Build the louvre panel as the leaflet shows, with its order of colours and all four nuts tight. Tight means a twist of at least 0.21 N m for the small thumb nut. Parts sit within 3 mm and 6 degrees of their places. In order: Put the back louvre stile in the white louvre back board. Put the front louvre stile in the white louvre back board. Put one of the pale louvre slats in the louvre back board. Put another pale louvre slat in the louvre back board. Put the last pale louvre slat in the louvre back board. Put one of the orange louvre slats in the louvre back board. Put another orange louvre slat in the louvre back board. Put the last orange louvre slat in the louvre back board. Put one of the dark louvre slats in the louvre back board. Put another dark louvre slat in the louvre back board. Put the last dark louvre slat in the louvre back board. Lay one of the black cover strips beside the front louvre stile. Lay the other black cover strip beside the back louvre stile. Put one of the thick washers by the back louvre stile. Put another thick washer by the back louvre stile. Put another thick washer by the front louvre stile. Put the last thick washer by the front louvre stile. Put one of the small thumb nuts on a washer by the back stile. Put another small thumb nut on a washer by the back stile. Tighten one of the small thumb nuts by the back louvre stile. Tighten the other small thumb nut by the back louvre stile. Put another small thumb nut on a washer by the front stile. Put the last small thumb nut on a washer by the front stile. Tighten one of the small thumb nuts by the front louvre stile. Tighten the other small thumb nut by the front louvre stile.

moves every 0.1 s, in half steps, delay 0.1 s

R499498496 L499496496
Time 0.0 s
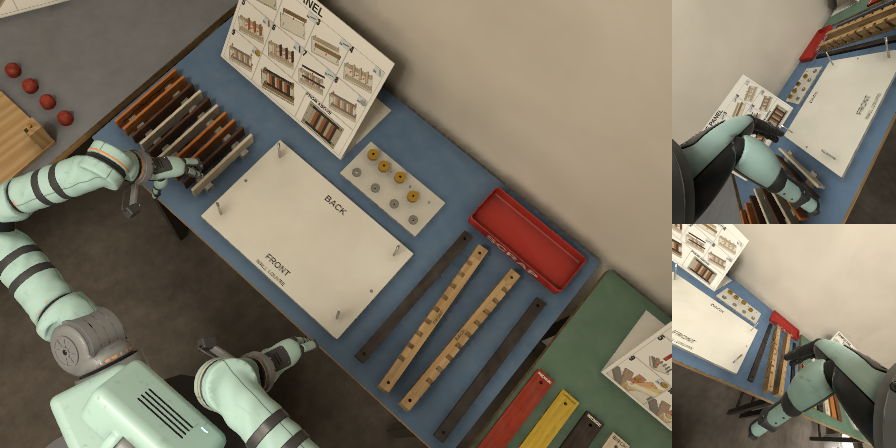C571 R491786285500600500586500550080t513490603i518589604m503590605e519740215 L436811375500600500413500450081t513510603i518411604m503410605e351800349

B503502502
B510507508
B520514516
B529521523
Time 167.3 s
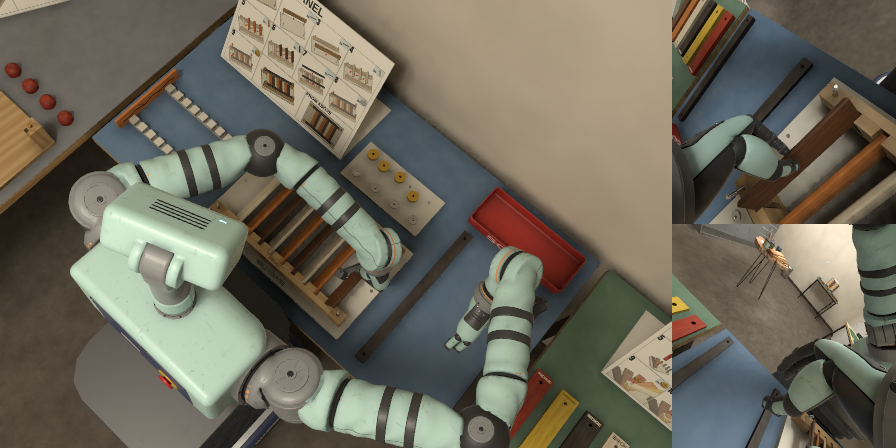C571 R577815300500600500433500426035t513515604i518563605m503563606e566760252 L532851339462585537435447555000t513469605i513452606m506463555e478786381

hold
hold
hold
L493504504
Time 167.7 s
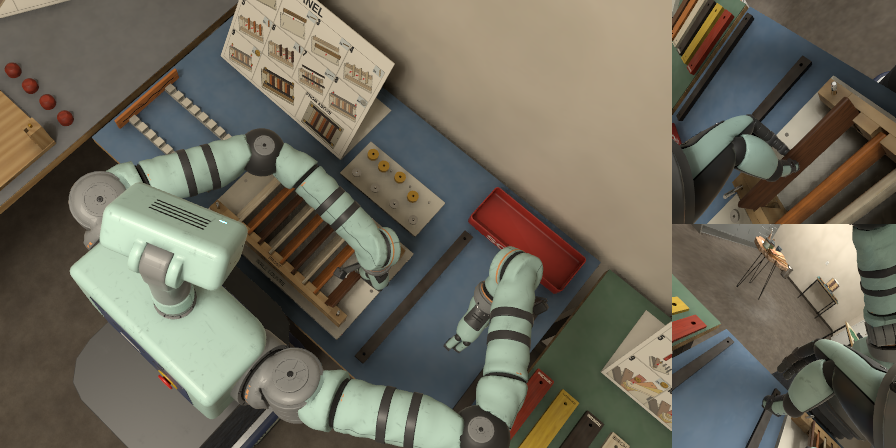C571 R577815300500600501433500426035t513515604i518563605m503563606e566760252 L531852340461585537435447555000t513469605i513453606m506463555e478786382

L489512506500500498500
L486516509497500496500
L486518511t502492498i501505499
L488516511498500498500
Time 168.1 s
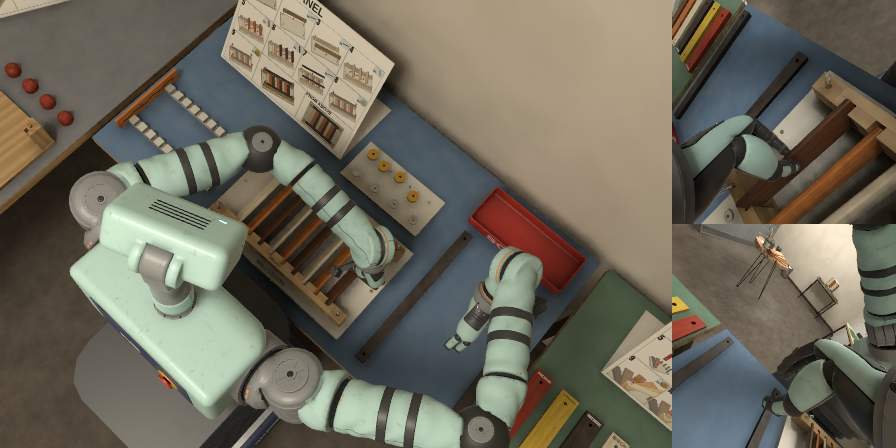C571 R577815300500600501433500426035t513515604i518563605m503563606e566760252 L529855341463586536435448555000t513469605i513453606m506463555e477788384

L487514507t501494499i500504499
L491508504500500498500t500498499i500502499
Lt500501500i500500499
Lt500502500i500499500
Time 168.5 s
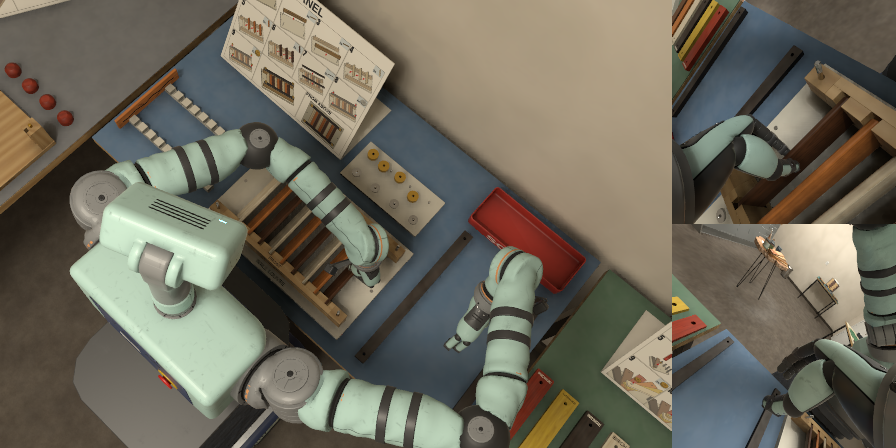C571 R577815300500600501433500426035t513515604i518563605m503563606e566760252 L528858343464586535434450556000t513469605i513452606m506463555e475790387

Lt500502500i500498500
Lt500502500i500497500
Lt500503500i500497500
Lm500500502
Lm500500504
Lm500500504
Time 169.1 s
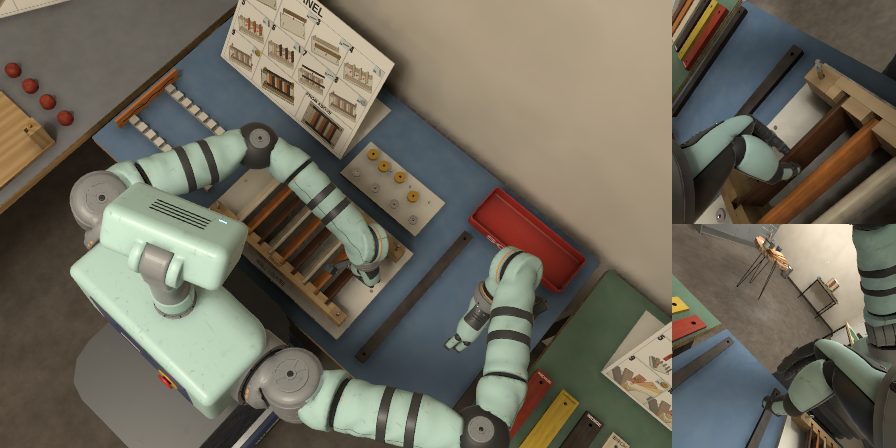C571 R577815300500600500433500426035t513515604i518563605m503563606e566760252 L528858343464586535434450556005t513473605i513449606m506463556e475790387

Lm500500504
Lm500501503
Lm500500502
Lm500500502
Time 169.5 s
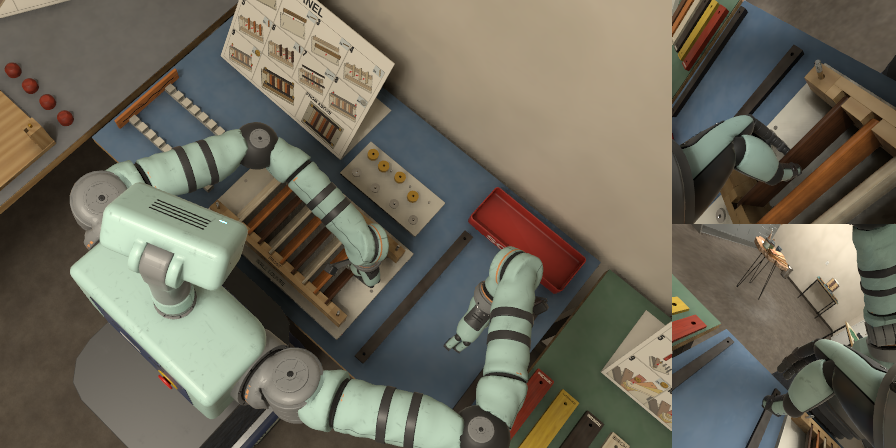C571 R577815300500600501433500426035t513515604i518563605m503563606e566760252 L528858343464586535434450556005t513474605i513448606m506463560e475790387

hold
R496498501500502500500 L498494500
R493502507500510500500 L503484495
R491508514500522500500 L507472493497500496500
R487520527500540500500 L505458493487500484500
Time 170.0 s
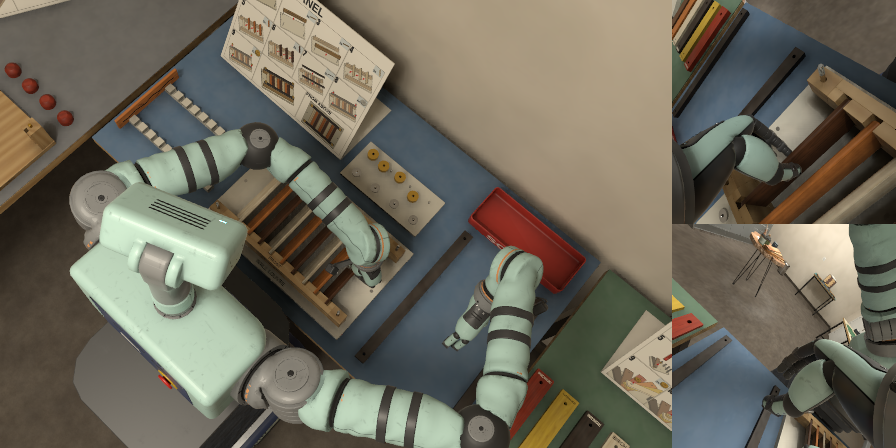C571 R576815301500600500429500430035t513515604i518563605m503563606e566761253 L529856342464587535434450556005t513474605i513448606m506464562e475790386

R483528538500554498500 L500446498474500473500
R481530545500562498500 L491440506464500462500
R479532547500566500500 L482438514459498459500
R479534547500568500500 L462448532465498466500
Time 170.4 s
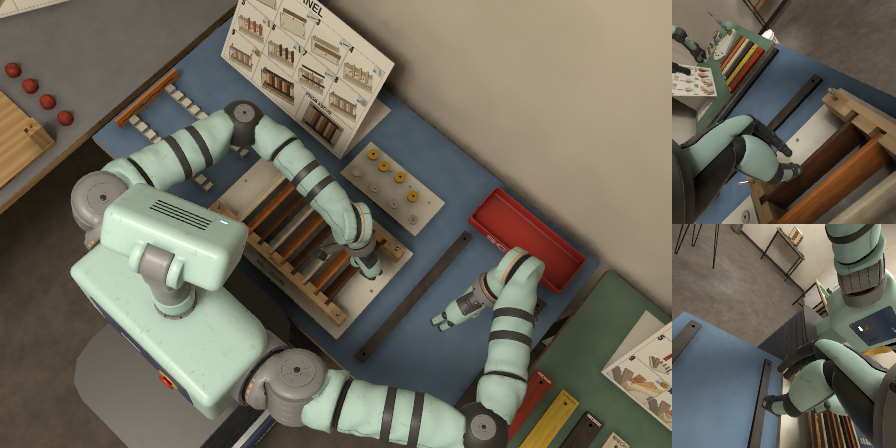C571 R573822310500600499406500465035t513516604i518563605m503563606e568769254 L529845341486598515426479564005t513474605i513448606m506464562e468789398

R479534545502568500500 L443464550477498476500
R479534545502568500500 L430480559487498488500
R481534545502566500500 L423490565496498499500
R481534545502566500500 L422492569500496502500
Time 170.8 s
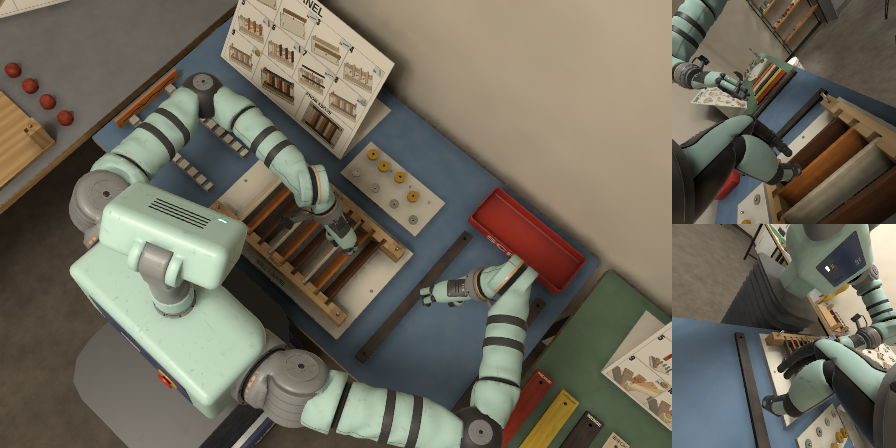C571 R569831320500600499401500516035t513516604i518563605m503563606e569778252 L517839352501600500423501564005t513474605i513448606m506464562e447793415

R481538545502566500500 L422494569500496502500
R482550540502560500500 L422494569500496502500
R484564532504548499500 L422492569500496502500
R490570520504530497500 L422492569498494502500
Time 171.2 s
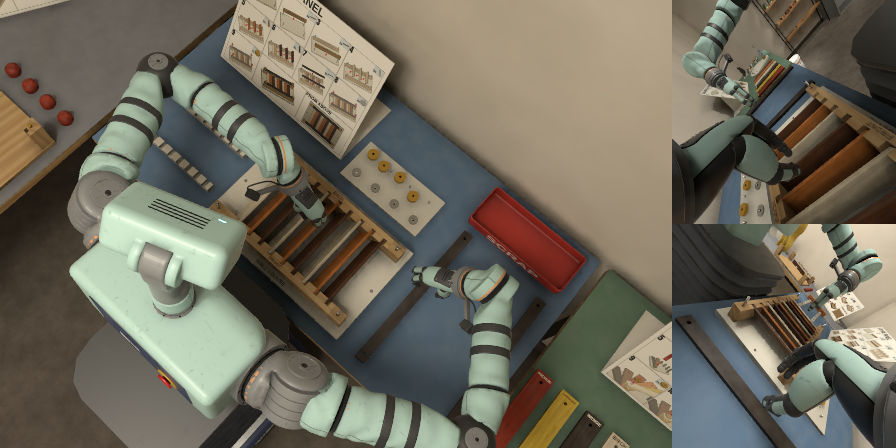C571 R566842329499600499419500559035t513516604i518563605m503563606e568785250 L501837367502600500421501561005t513474605i513448606m506464562e426791424

R494568509502516498500 L422492569498492502500
R495554503 L421494571500490502500
R498536498 L422494569500488502500
R498516498 L422492569501486504500
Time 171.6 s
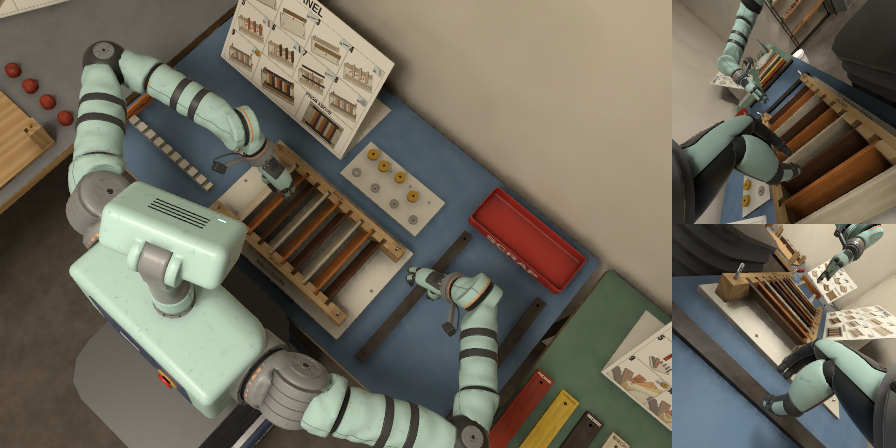C571 R565855332500600500426500567035t513516604i518563605m503563606e567793250 L484836383502600500417501555005t513474605i513448606m506464562e401786427

R498504498 L422492569500484502500
L422492569500482502500
L422492569500480502500
L424492569500476502500
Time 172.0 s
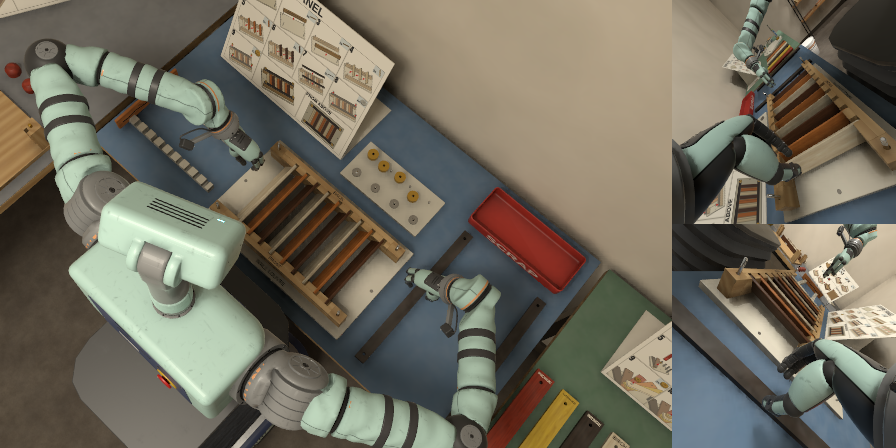C571 R565857332500600500426500567035t513516604i518563605m503563606e567794250 L467834398501600500410501544005t513474605i513448606m506464562e378777421

L424492569500474502500
L424492569500474500500
L424492567500472500500
L424492567500472502500
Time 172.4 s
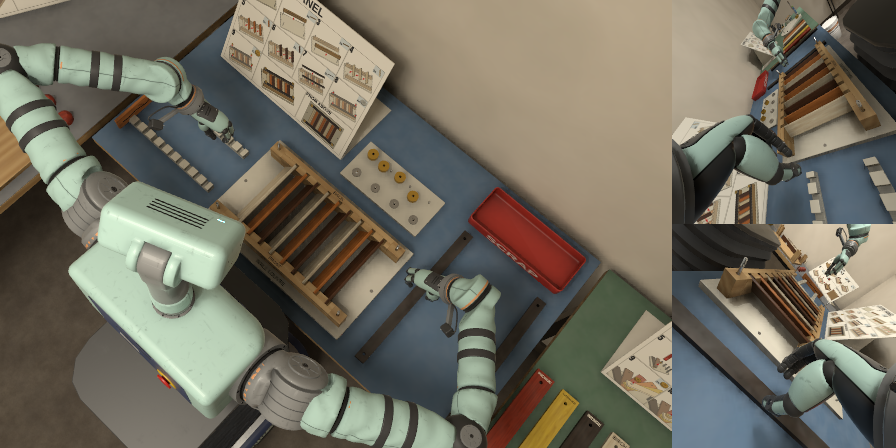C571 R565857332500600500426500567035t513516604i518563605m503563606e567794250 L450833414501600500403501525005t513474605i513448606m506464562e362764410

L424492567500472502500
L426492566500472500500
L431492561500474500500
L446494546500482502500
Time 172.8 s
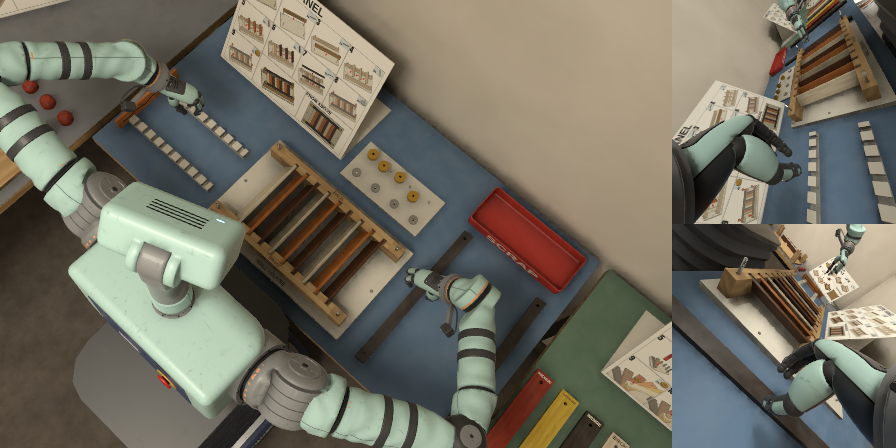C571 R565857332500600500426500567035t513516604i518563605m503563606e567794250 L433832429501600500400501504005t513474605i513448606m506464562e356754399

L465496530500488502500
L484496513
L494496501
hold
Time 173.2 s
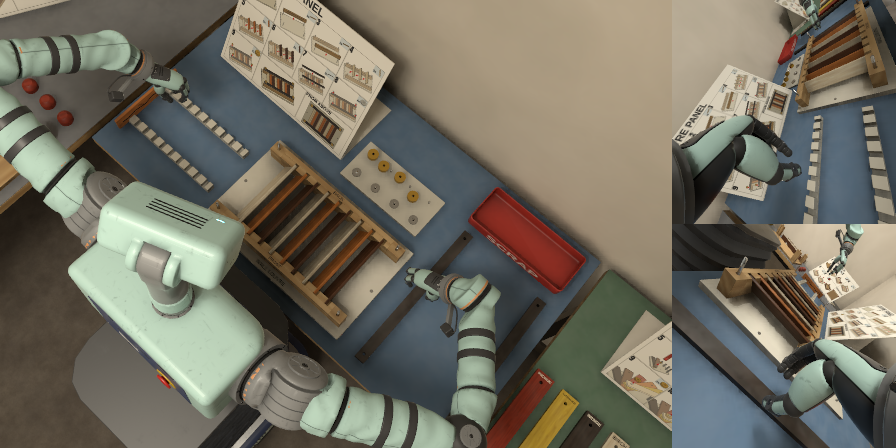C571 R565857332500600500426500567035t513516604i518563605m503563606e567794250 L427831434501600500400501496005t513474605i513448606m506464562e355751396

hold
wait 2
L501498496
hold
hold
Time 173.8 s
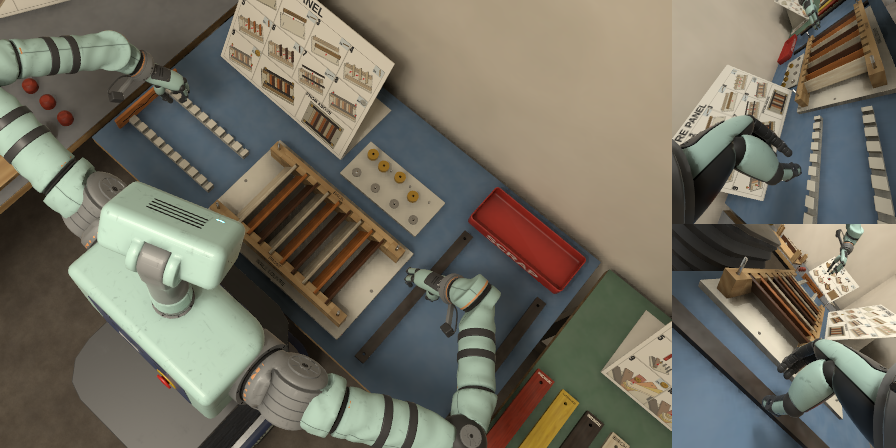C571 R565857332500600500426500567035t513516604i518563605m503563606e567794250 L427831434500600500400500496005t513474605i513448606m506464562e355751396

hold
R500510498
R498524498
R498534498
R500536498
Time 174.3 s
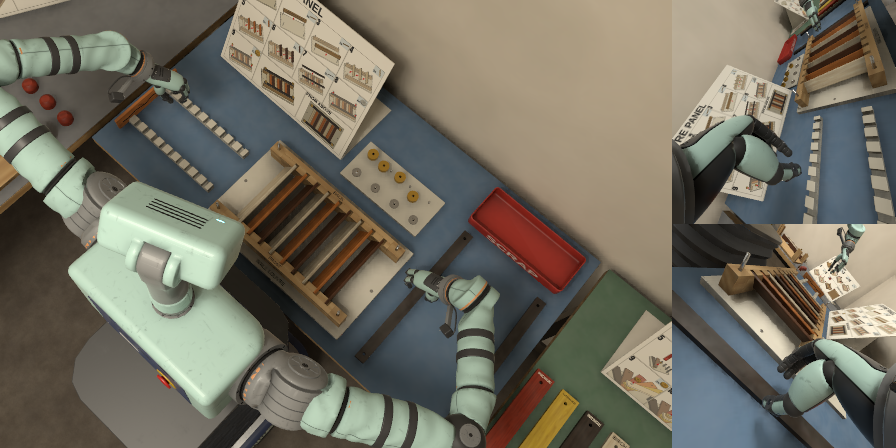C571 R564860332500600500426500567035t513516604i518563605m503563606e567796251 L427831434500600500400500496005t513474605i513448606m506464562e355751396

R500532498
R498526498
hold
R500502498
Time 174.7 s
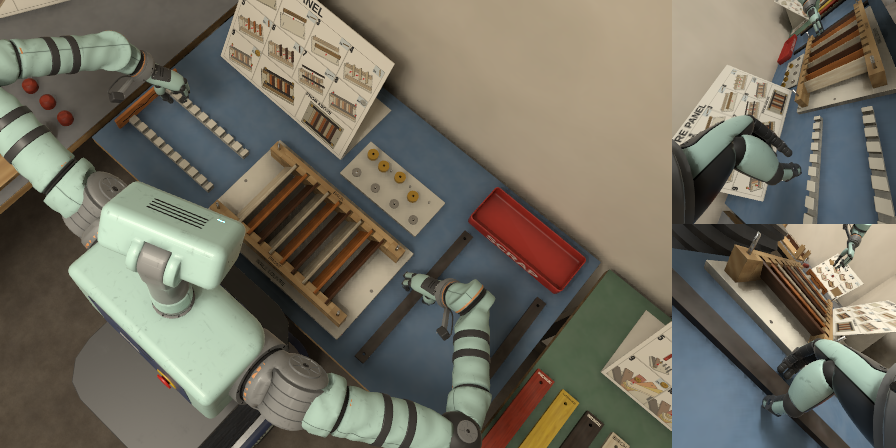C571 R564868332500600500426500567035t513516604i518563605m503563606e566800252 L427831434500600500400500496005t513474605i513448606m506464562e355751396

R500498498t500503500i500498500m500496499
Rt500505500i500496500m500494499
hold
Rt500504500i500496500m500495500
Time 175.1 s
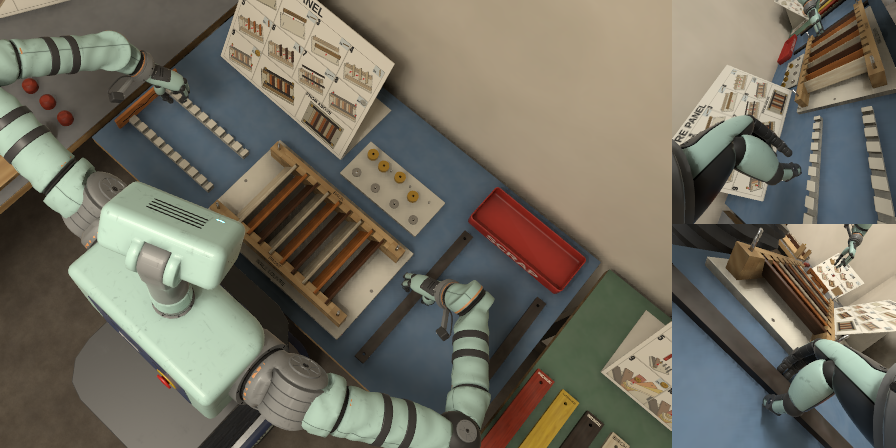C571 R565868332500600500426500567031t513517604i518561605m503561605e566800252 L427831434500600500400500496005t513474605i513448606m506464562e355751396

Rt500504500i500497500m500496500
Rt500504500i500497500m500495500
Rt500499500i500497501m500501500
Rt500501500i500501501m500499500
Rt500508498i500498499m500497499
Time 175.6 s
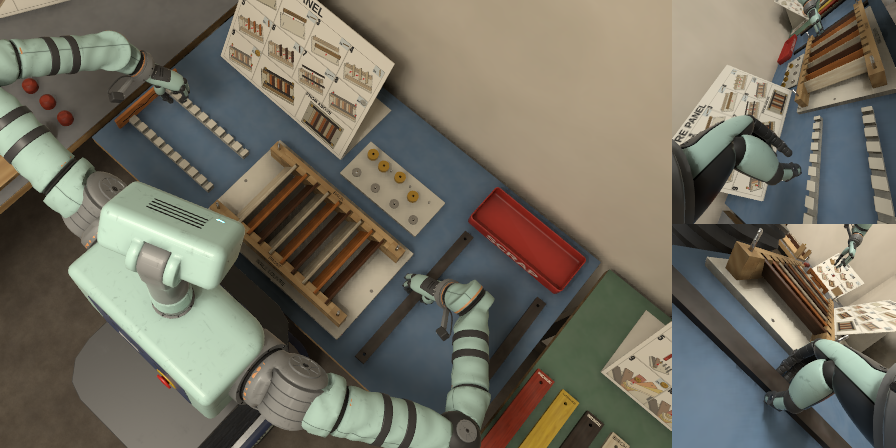C571 R564868332500600500426500567024t513520605i518557606m503557606e566800252 L427831434500600500400500496005t513474605i513448606m506464562e355751396

Rt501514496i500494497m501495498
Rt501518495i500490497m501494498
Rt501516496i500491498
Rm500493498
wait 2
R498482498
R498462498
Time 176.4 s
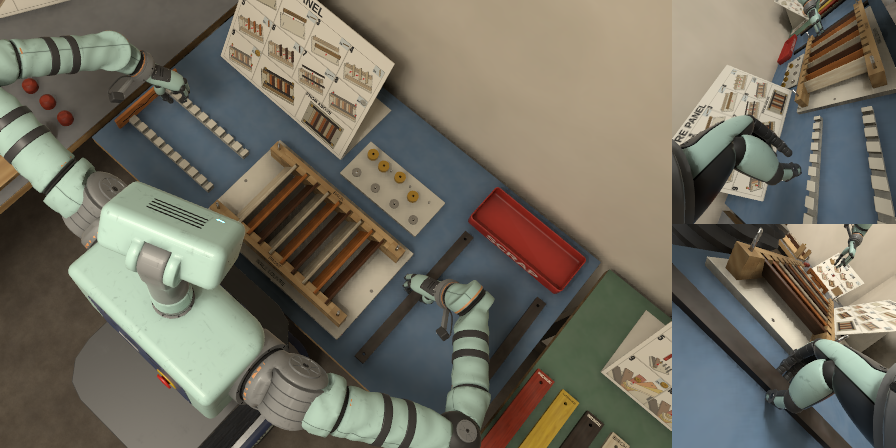C571 R565868332500600500426500567021t513523604i518556605m503557605e566800252 L427831434500600500400500496005t513474605i513448606m506464562e355751396

R500434498
R498410498
R488402500500494502500
R476406505500486502500
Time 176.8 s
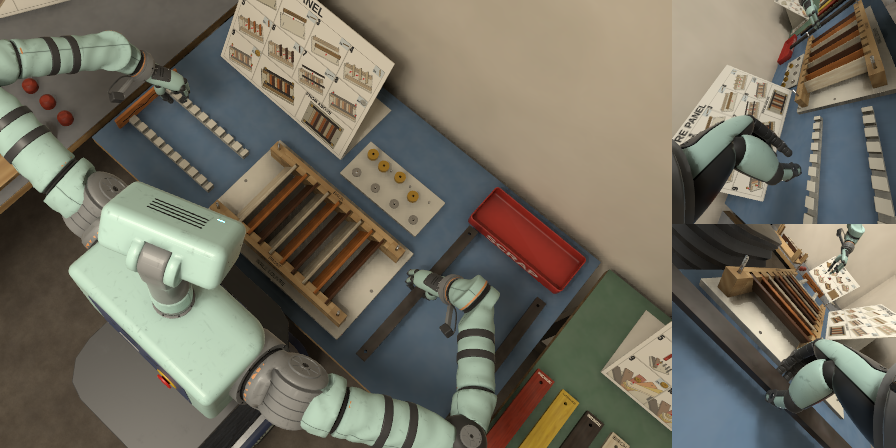C571 R564858331501600500426501567021t513523604i518556605m503557605e567793250 L427831434500600500400500496005t513474605i513448606m506464562e355751396

R461426508500478500500
R447452511500470500500
R439474512500466502500
R437490513500464502500
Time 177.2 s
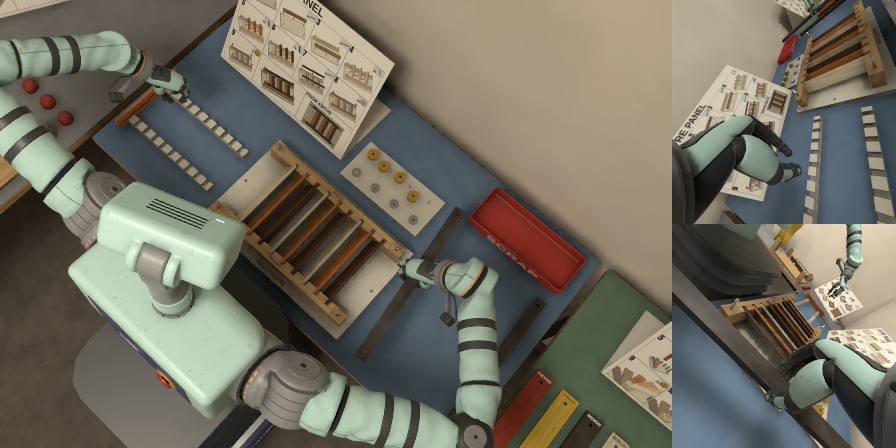C571 R556839333501600500416501555021t513523604i518556605m503557605e568786251 L427831434500600500400500496005t513474605i513448606m506464562e355751396

R437496513500464500500
R437496511500466500500
R437496511500466502500
R439498512500464502500
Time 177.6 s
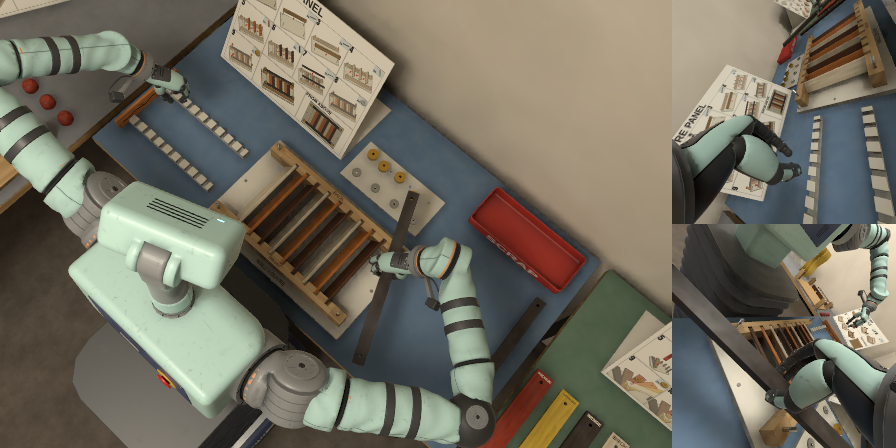C571 R542838336501600500405500530021t513523604i518556605m503557605e570789260 L427831434500600500400500496005t513474605i513448606m506464562e355751396

R439496512500466500500
R441496510500468500500
R451496508500472500500
R460496506500478500500
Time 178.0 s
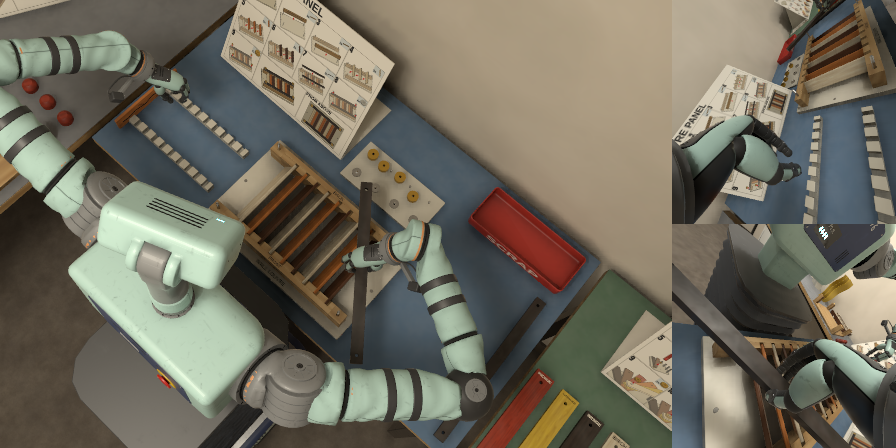C571 R530838339500600500400500507021t513523604i518556605m503557605e570791271 L427831434500600500400500496005t513474605i513448606m506464562e355751396

R460498506500478500500
R456498507500476502500t502515495m500493497
R449496508500472502500
R441496510500466500500
